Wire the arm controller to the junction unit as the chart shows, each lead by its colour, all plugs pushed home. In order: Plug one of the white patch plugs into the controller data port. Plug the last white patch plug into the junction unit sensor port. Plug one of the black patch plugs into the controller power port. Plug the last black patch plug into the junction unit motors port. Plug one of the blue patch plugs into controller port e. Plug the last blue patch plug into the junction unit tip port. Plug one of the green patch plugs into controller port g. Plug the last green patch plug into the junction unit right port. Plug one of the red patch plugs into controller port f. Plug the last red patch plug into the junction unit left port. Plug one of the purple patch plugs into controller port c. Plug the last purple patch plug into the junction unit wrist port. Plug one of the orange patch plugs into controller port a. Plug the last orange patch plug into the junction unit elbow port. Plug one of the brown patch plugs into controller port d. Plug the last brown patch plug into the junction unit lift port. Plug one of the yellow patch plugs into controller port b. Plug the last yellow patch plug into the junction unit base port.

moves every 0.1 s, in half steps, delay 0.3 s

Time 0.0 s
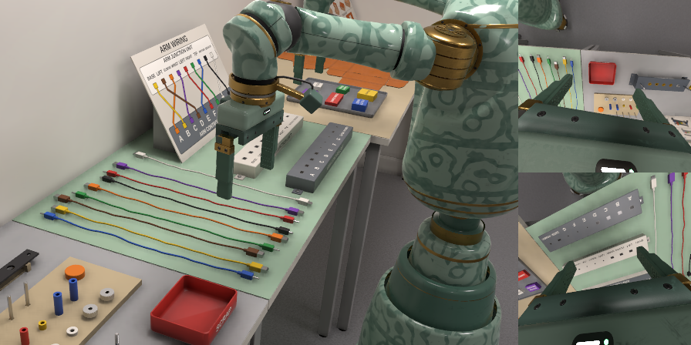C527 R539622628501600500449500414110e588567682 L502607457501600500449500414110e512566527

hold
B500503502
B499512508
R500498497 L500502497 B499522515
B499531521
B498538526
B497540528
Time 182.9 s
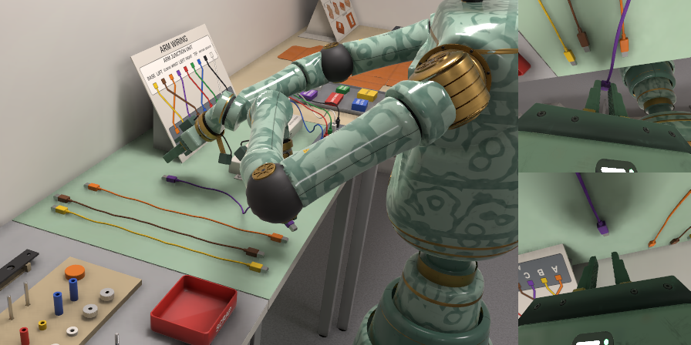C527 R457667592436571528460500408026e552605611 L526661520524594476573499569015e514613460

R504510498500496500500
R508522493500492500500
R510534490499486502500
R510544490499484502500
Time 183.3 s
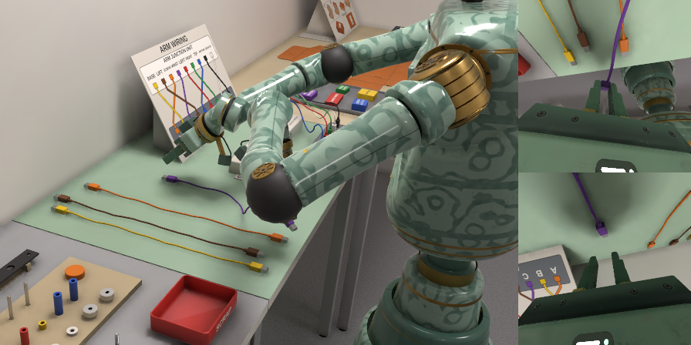C527 R457668592435571527461500408026e552606610 L525661520524594476573499569015e514613460

R509542494500490500500
R505532496502494501500 L500500500
R502520497
R500510500500500500500
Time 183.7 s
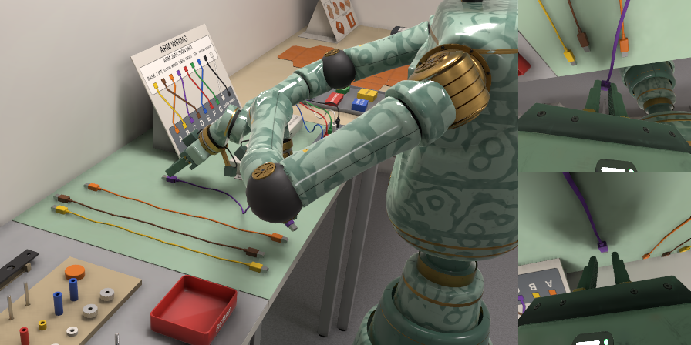C527 R459677590433571521470500405026e554610611 L526661520524594476573499569015e514613460

hold
hold
R503498500500500500474
hold
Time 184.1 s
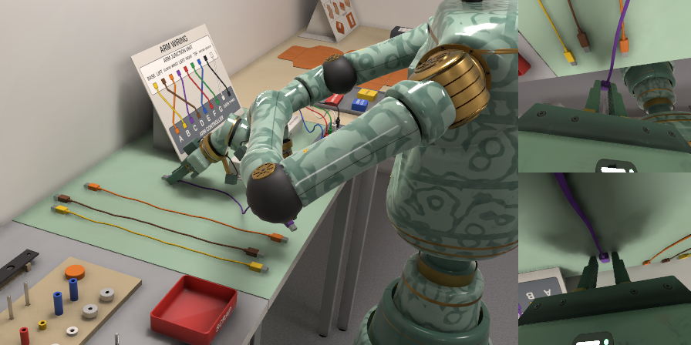C527 R459680590432571521471500404026e555611609 L525661520524594476573499569015e514613460

hold
hold
hold
hold
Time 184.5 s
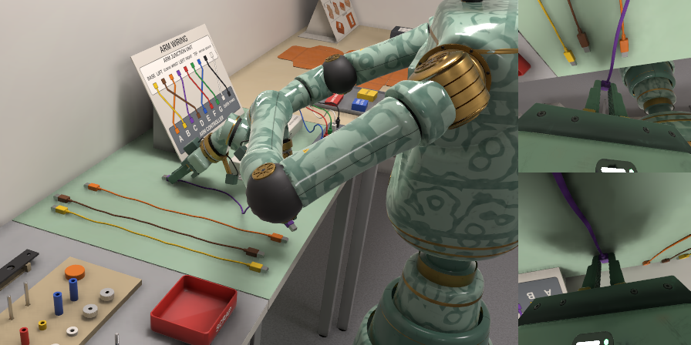C527 R459680590432571521471500404015e555611609 L525662520524594476573499569015e514613460

R504486498 L496498505500498503500
R507472498 L490496507504496508500
R511452498503496500500e497474538 L482492514508492513500
R518436499510490497500e496464549 L472490522511488518500
R525436503521480491500e498462550 L466486527516484522500
R527442510534468488500e499458549 L462486529518482526500
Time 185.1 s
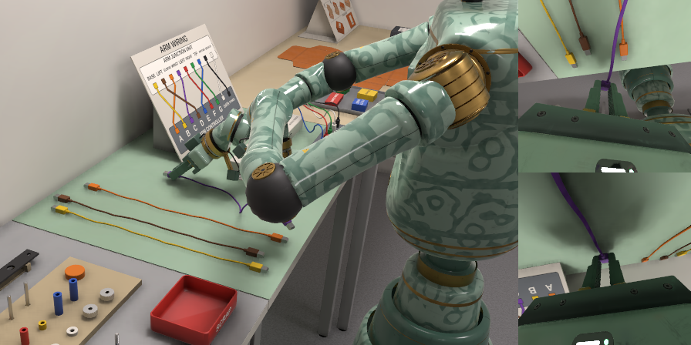C527 R460676589432570521471500404015e555610612 L524661521520595478571501571015e514613460

R531452515545456483500e500452544 L459486529517482527500
R532462521555446479500e502448538 L459484529517482527500
R532466524561442478500e499446532 L460484530517482527500
R532468524561442478500e502444531 L460484528517482527500
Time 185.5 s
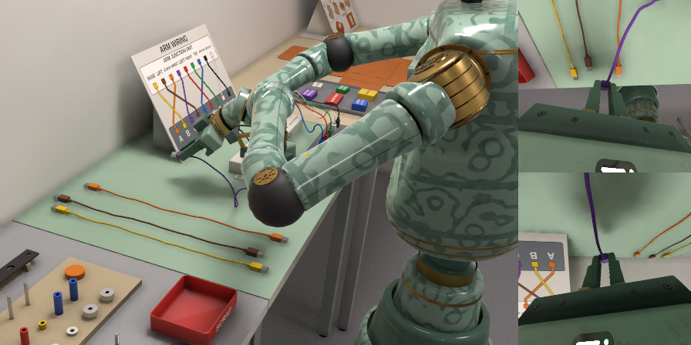C527 R466661591433571521497526403015e555599626 L514658528503600493560504580015e516615460

R532470524561442478500e503444530 L458482526517482527500
R532468524561440478500e506444526 L462482529518482526500
R533470529561440478500e508442526 L466484532517484525500
R534470535561440478500 L474482536516486526500
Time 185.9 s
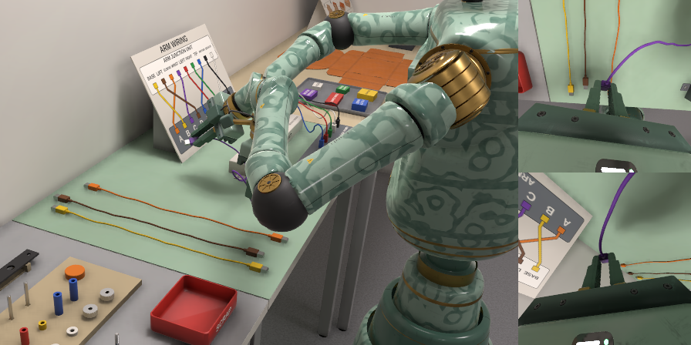C527 R474654596434571524542562434015e555587633 L505654534483598506547503588015e517618461

R533472539559440477500 L486484539512492524500
R534474545559440477500 L495486544510496520500
R536476546559440477500 L503486547507498518500
R535474548558440475500e529454531 L506484549507500518500
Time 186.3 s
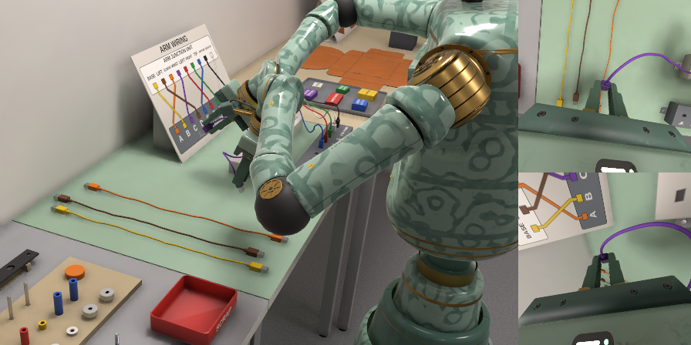C527 R480649602434570525569571485015e557578637 L499651541466593513538501593015e518621464

R533474549558440475500e534464535 L508486550507500518500
R535476548557440477500e543480544 L509486549507500518500
R533478546555442479500e547494547 L507486548507500518500
R531478545551446481500e545490540 L509486549505500516500
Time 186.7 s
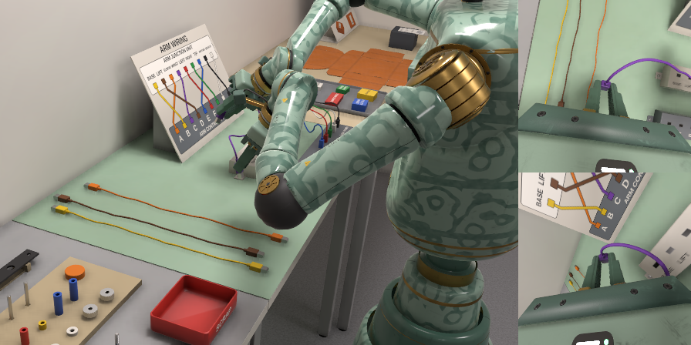C527 R487643613434571526573550547015e563566644 L499648552454587518536500593015e518623472

R527482534542454484500e540498534 L509486549507500518500
R519486524531468488500e529500524 L507486548507500518500
R509492514519482494500 L506486542505502514500
R504496505 L505488534505502511500
